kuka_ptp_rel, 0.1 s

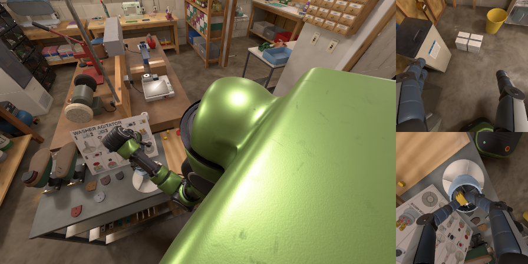R joints 5 10 117 -37 -107 -130, 496 -321 238, -2 2 -100, -29 96 2, 38, tips 0 -12 145, 12 13 147, -12 74 147. L joints 85 -7 108 45 -85 47, 224 659 120, 24 63 -74, 83 -52 -18, 126, tips 0 75 145, 12 -74 147, -12 -74 147. Torso joints 707. Base. Head -66 50. Camera 64 -69 909, 26 -59 -76, -91 -41 0

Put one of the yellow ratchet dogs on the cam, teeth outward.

R: PTP_REL {A1 0.21, A2 -0.23, A3 -0.71, A4 0.48, A5 0.52, A6 0.46}
R: GRIP(23.3)
